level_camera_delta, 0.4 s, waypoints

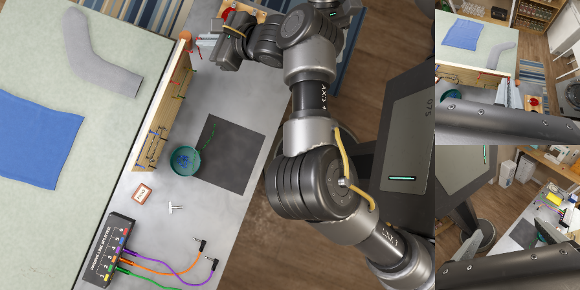R 222 696 236, 9 63 -77, -84 -37 -40, 110. L -29 711 292, -67 69 29, 40 0 92, 4. Base. Camera 1088, 0 100 8, 100 0 0

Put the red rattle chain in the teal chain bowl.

R500500499500500500500 L476546355499504500496 B500500500
